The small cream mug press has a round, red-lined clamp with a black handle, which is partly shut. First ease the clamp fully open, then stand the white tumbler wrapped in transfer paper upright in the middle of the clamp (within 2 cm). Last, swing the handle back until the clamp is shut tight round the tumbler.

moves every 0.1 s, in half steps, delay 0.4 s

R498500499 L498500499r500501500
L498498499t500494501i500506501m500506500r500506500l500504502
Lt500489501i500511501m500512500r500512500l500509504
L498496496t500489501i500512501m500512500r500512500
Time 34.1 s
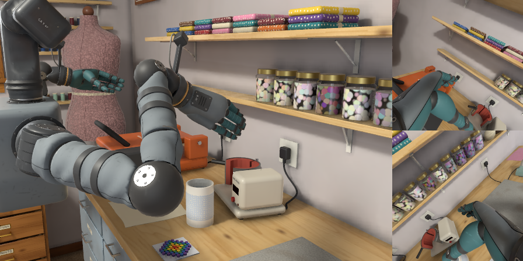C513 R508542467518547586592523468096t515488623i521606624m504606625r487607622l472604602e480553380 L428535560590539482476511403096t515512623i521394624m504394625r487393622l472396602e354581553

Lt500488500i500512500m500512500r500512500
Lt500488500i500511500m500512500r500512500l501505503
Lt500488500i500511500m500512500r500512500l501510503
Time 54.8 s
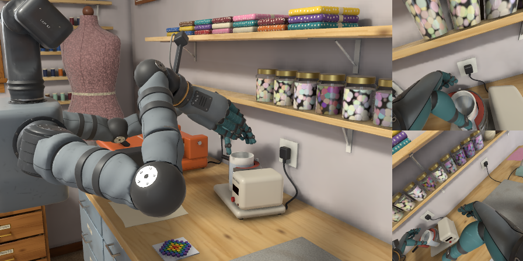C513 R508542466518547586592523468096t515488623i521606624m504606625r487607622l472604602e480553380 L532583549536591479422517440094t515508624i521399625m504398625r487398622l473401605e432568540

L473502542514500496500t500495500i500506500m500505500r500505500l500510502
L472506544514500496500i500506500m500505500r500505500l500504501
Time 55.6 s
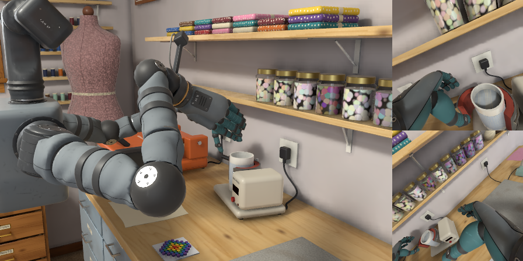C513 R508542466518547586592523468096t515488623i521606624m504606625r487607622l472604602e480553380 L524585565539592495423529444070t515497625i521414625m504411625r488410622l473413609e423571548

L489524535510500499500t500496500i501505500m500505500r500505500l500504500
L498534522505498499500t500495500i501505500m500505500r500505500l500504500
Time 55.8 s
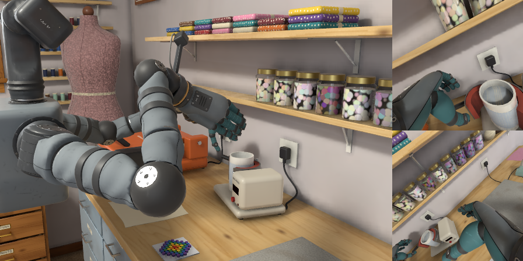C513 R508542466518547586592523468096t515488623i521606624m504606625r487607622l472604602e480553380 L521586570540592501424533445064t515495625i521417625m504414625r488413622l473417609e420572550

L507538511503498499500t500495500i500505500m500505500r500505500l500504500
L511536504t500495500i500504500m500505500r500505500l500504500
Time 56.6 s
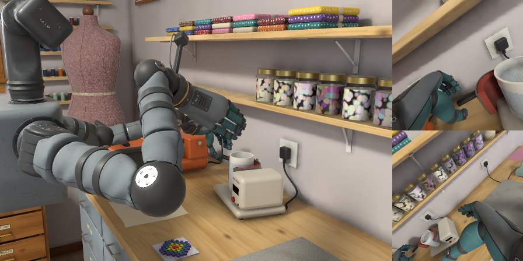C513 R508542466518547586592523468096t515488623i521606624m504606625r487607622l472604602e480553380 L521597581541591511424540448042t515485625i521429625m504426625r488425622l473427609e417576550

L503510499t500494500i500504500m500505500r500505500l500505500
L494504494500496500500t500494500i500504500m500505500r500505500l500505500
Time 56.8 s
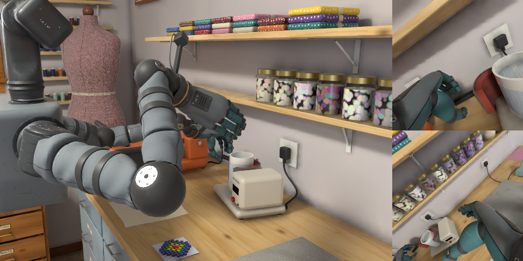C513 R508542466518547586592523468096t515488623i521606624m504606625r487607622l472604602e480553380 L522600581541591511424540448036t515482625i521431625m504429625r488428622l473430609e418577549

L487500490500490500500t500494500i500505500m500505500r500505500l500505500
L481498484500482500500t500494500i499500500m499505500r500505500l500505500
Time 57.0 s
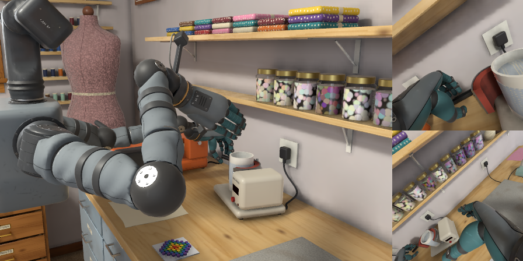C513 R508542466518547586592523468096t515488623i521606624m504606625r487607622l472604602e480553380 L523603582541591511424540448031t515479625i521434625m504432625r488431622l472433609e419577548

L478500478500476500500t500494500i500499500m499505500r500505500l500505500
L479500473500472500500t500494500i500499500m500505500r500505500l500506500
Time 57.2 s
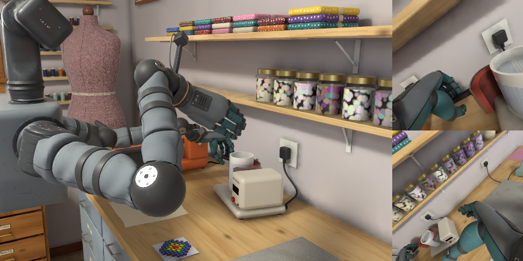C513 R508542466518547586592523468096t515488623i521606624m504606625r487607622l472604602e480553380 L524604582541591511424540448025t515476625i521436625m504435625r488434622l472436609e420577547

L480498472500472500500t500494500m500499500r500501500e506512485
L482498471500472500500t500494500r500499500
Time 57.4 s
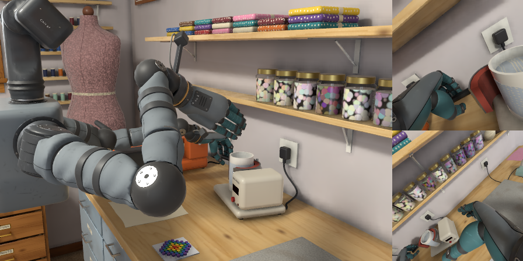C513 R508542466518547586592523468096t515488623i521606624m504606625r487607622l472604602e480553380 L523604581541591512426540446020t515472625i521438626m505438625r488437622l472440609e419578547

L482500471500472500500t500497499i500502499m500503499r500502499l500498500
L483498469500472500500t501493497i500505498m500507498
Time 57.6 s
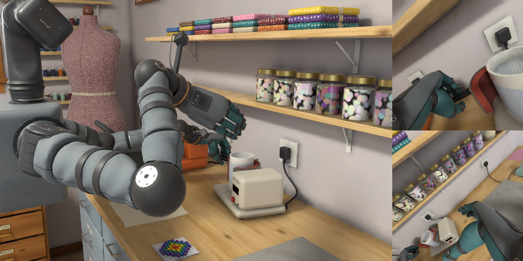C513 R508542466518547586592523468096t515488623i521606624m504606625r487607622l472604602e480553380 L521604579540591515430540441016t515470625i521438626m504440626r488439622l472442609e418581546

L486498469502472501500t501489495i500508497m501509497r500505498
L488498470502474501500t501486495
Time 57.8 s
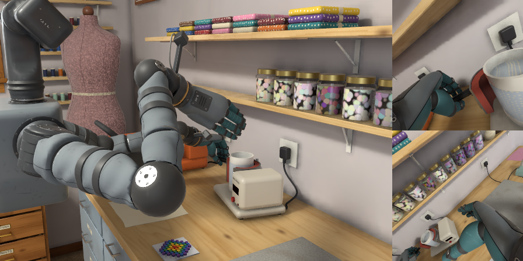C513 R508542466518547586592523468096t515488623i521606624m504606625r487607622l472604602e480553380 L518604576537591520439540432011t515466625i521437626m504442626r488442622l472446609e418583545

L490496471500476500500i499505499m501505498
L492496474500478500500
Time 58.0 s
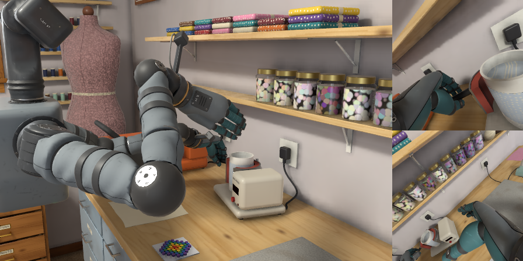C513 R508542466518547586592523468096t515488623i521606624m504606625r487607622l472604602e480553379 L517604574536590523445541427011t515464625i521437626m504439626r487439622l472447609e419585543

L493496480500482500500
L495496485500486500500
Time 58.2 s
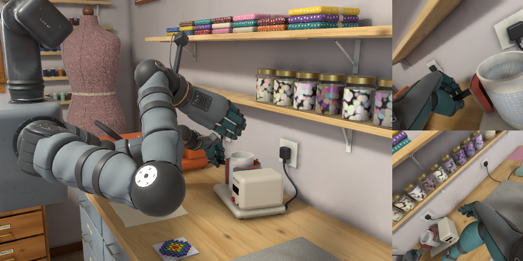C513 R508542466518547586592523468096t515488623i521606624m504606625r487607622l472604602e480553379 L515604570532590528455541420008t515464624i521440624m504443625r487442622l472444609e421586540

L497496494500490500500
L497496494r501503499
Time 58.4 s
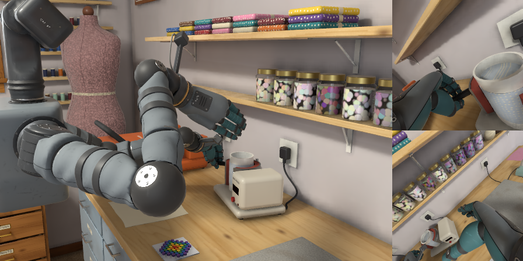C513 R508542466518547586592523468096t515488623i521606624m504606625r487607622l472604602e480553379 L514604566529590531463541417007t515464624i521440624m504443625r487442621l472444609e424586536

Lt502488496
hold
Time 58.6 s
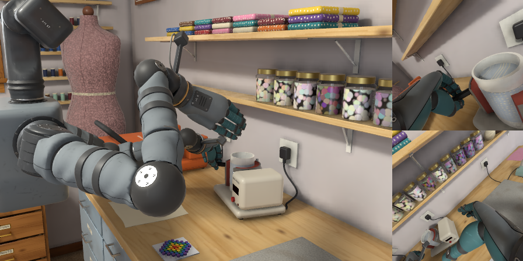C513 R508542466518547586592523468096t515488623i521606624m504606625r487607622l472604602e480553379 L513604564527590533469541414006t515464624i520441625m505444625r487443621l472444609e426586534

hold
L495496497t501491497i500504499m500505498r500503499
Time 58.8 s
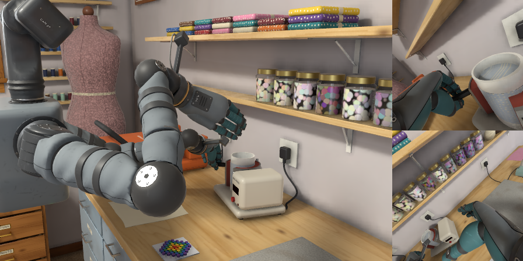C513 R508542466518547586592523468096t515488623i521606624m504606625r487607622l472604602e480553379 L513604564525590535473541413006t515463624i520441625m505443626r487441622l472444609e427586532

L494494499t500497499i500501499m500502499r500501500
L491478492t500501500i500499500m500499500r500499500
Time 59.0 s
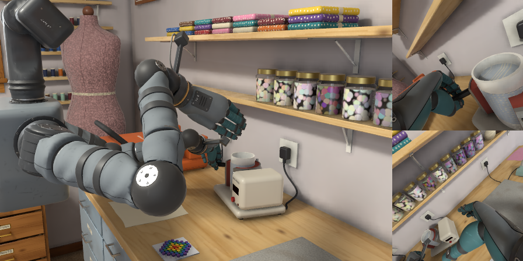C513 R508542467518547586592523468096t515488623i521606624m504606625r487607622l472604602e480553379 L513604563525590535473541413007t515463624i520440625m505442626r488441622l472444609e428586532

L483458485t500501500i500499500m500499500r500499500l500498500
L471432483t500501499i500499500m500499499r500498499l500497500
L454426487t500501499i500498500m500498499r500497500l500496500
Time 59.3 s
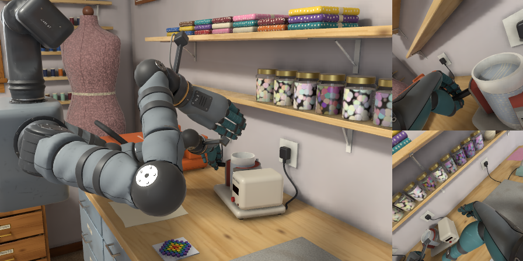C513 R508542467518547586592523468096t515488623i521606624m504606625r487607622l472604602e480553379 L513604563525590535473541413007t515463624i520440625m505442626r487441622l472444609e427586532

L444438504t500509500i500491500m500491499r500492500l500489500e482490531
L438452519t500514501i500486501m500486500r500489500l501487500
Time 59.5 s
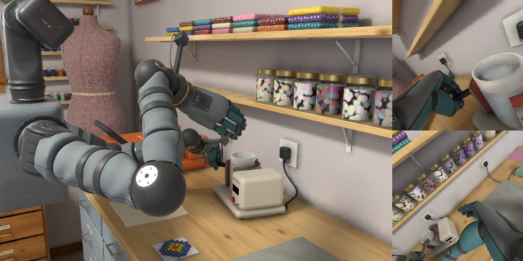C513 R508542466518547586592523468096t515488623i521606624m504606625r487607622l472604602e480553379 L513604563525591534473540413010t515465624i520439625m504441627r487440622l472444609e427586532

L446464521t500518501i500482501m500484500r500486500l500480500
L460476513t500519500i500481500m500482500r500482500l500480500
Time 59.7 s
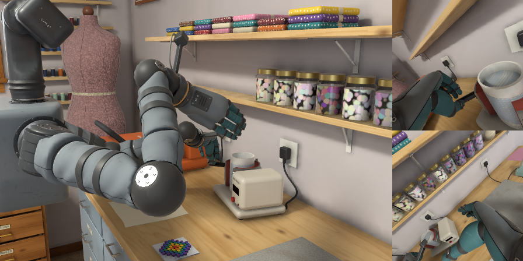C513 R508542466518547586592523468096t515488623i521606624m504606625r487607622l472604602e480553379 L510596561526590535473541413010t515465624i520439625m505441626r487439622l472443609e427585534

L477488507t500519500i500482500m500482500r500482500l500479498
Lt500519500i500482500m500482500r500482500l500482496
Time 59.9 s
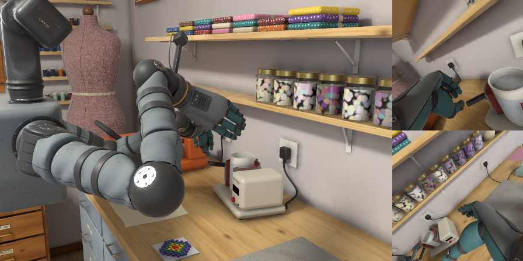C513 R508542466518547586592523468096t515488623i521606624m504606625r487607622l472604602e480553379 L504588560526590535473541413016t515468624i520436625m504437626r487436622l472439610e425584537

Lt500519500i500485500m500482500r500484499l500485495
Lt500515499i500490499m500486499r500485499l500490495
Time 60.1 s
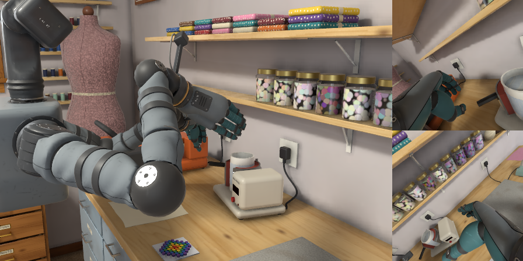C513 R508542467518547586592523468096t515488623i521606624m504606625r487607622l472604602e480553380 L498584563526590535473541413037t515478624i520425626m504427626r487428622l472428610e422584540

Li500494499l500494497
Li500498499r500495500
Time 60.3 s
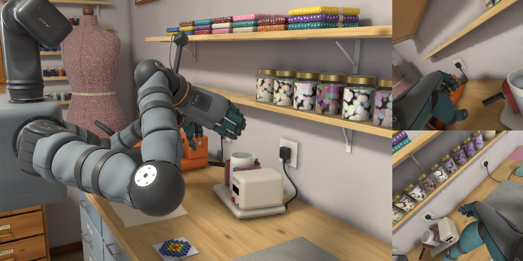C513 R508542466518547586592523468096t515488623i521606624m504606625r487607622l472604602e480553379 L496583564526590534473541413060t515489624i521413626m504416626r487416622l472414610e421584542

Lm500499500
hold
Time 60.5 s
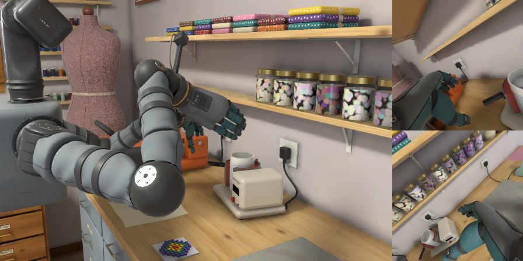C513 R508542466518547586592523468096t515488623i521606624m504606625r487607622l472604602e480553379 L496583564525590534473541413083t515502625i521401626m504405626r487406622l472403606e421584542

hold
hold
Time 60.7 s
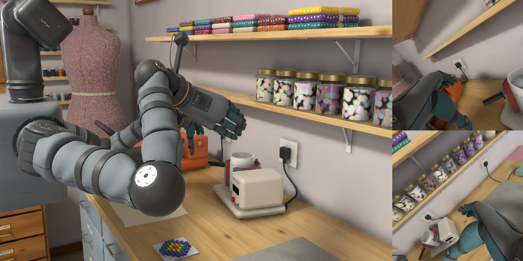C513 R508542466518547586592523468096t515488623i521606624m504606625r487607622l472604602e480553379 L496583564525590534473541413096t515509624i521397625m504397625r487397621l473400605e421584542

hold
hold
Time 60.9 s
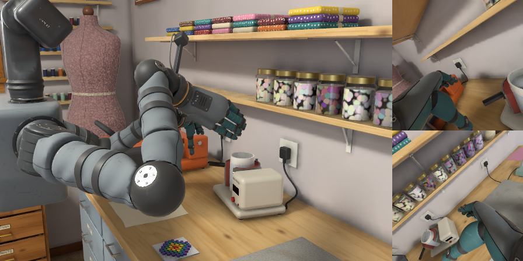C513 R508542466518547586592523468096t515488623i521606624m504606625r487607622l472604602e480553379 L496583564525590534473541413096t515510624i521399626m504397625r487396621l472398603e421584542

hold
hold
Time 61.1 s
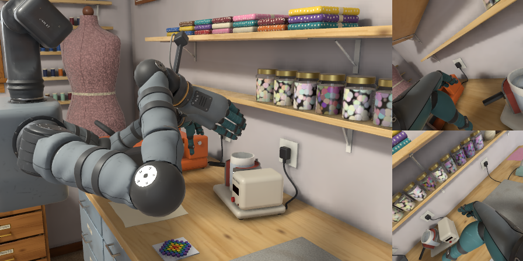C513 R508542466518547586592523468096t515488623i521606624m504606625r487607622l472604602e480553379 L496583564525590534473541413096t515510624i520401626m504396625r487396621l472397603e421584542

hold
hold
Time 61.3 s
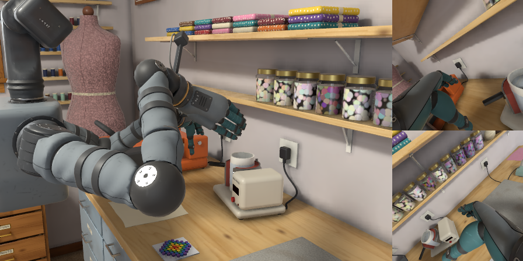C513 R508542466518547586592523468096t515488623i521606624m504606625r487607622l472604602e480553379 L496583564525590534473541413096t515510624i520401626m504396625r487396621l472397603e421584542

hold
hold
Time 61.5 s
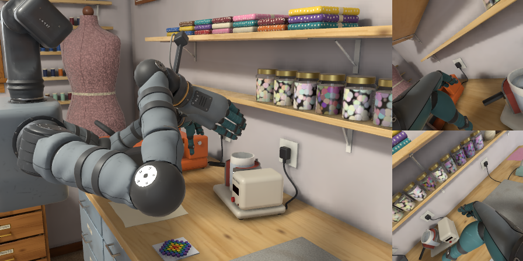C513 R508542466518547586592523468096t515488623i521606624m504606625r487607622l472604602e480553379 L496583564525590534473541413096t515510624i520401626m504396625r487396621l472397603e421584542

hold
hold
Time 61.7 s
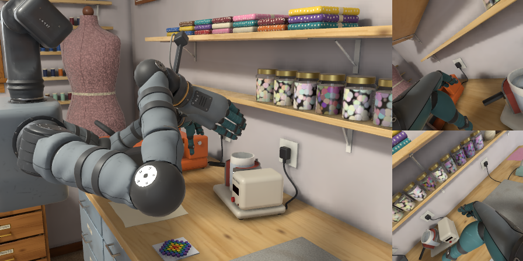C513 R508542466518547586592523468096t515488623i521606624m504606625r487607622l472604602e480553379 L496583564525590534473541413096t515510624i520401626m504396625r487396621l472397603e421584542

done
